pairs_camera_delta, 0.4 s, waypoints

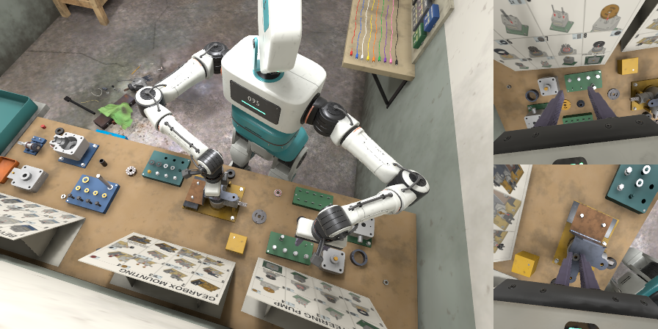R -113 113 1049, -2 47 88, 3 -88 47, 18. L 197 254 864, -2 47 88, -96 -24 11, 60. Base. Camera 1090, 2 -47 -88

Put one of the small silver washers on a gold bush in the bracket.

R: position x=+0 y=+0 z=+0 rotation rx=-0.3 ry=-0.1 rz=+0.2 grip=+15 | L: position x=+1 y=+0 z=+0 rotation rx=+0.1 ry=+0.3 rz=+0.5 | base forward=+0 left=+0 turn_left=+0.0
